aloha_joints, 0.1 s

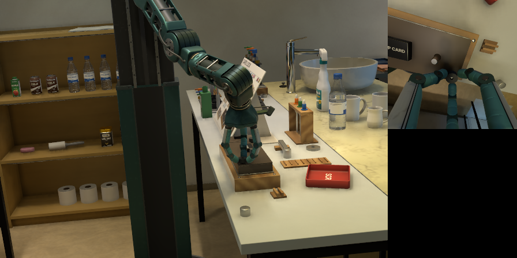R joints -30 39 41 29 -109 47, 441 265 912, 0 0 -100, 97 -26 0, 25, tips 0 -20 153, 18 10 153, -19 11 153. Torso joints 827. Base. Camera 1803 53 1373, -96 6 -26, 7 99 -7
[-0.520, 0.688, 0.716, 0.501, -1.904, 0.823, 0.17, 0.000, -0.020, 0.153, 0.018, 0.010, 0.153, -0.019, 0.011, 0.153, 0.827, 0.000, 0.000, 0.000]

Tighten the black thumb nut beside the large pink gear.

[-0.547, 0.777, 0.524, 0.367, -1.904, 0.565, 0.05, 0.000, -0.019, 0.153, 0.013, 0.007, 0.153, -0.015, 0.008, 0.153, 0.827, 0.000, 0.000, 0.000]
